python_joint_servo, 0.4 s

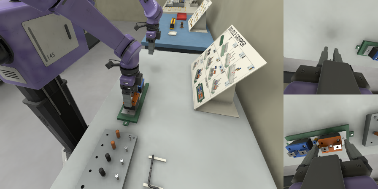R joints 133 2 41 107 -30 -53 75, 423 -22 80, -1 0 -100, 4 -100 0, 88. L joints 160 26 -5 119 -21 -50 25, 428 342 122, 0 0 -100, 0 -100 0, 21. Torso joints 771. Base. Camera 580 -408 471, -20 71 -68, 96 27 0
right.servo_j([2.328, 0.042, 0.710, 1.863, -0.525, -0.920, 1.317])
right.gripper.move(0.088)
left.servo_j([2.795, 0.457, -0.091, 2.074, -0.373, -0.865, 0.440])
left.gripper.move(0.021)
torso.move(0.771)
base.move(0.000, 0.000, 0.000)

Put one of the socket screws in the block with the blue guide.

right.servo_j([2.351, 0.057, 0.719, 1.871, -0.507, -0.942, 1.315])
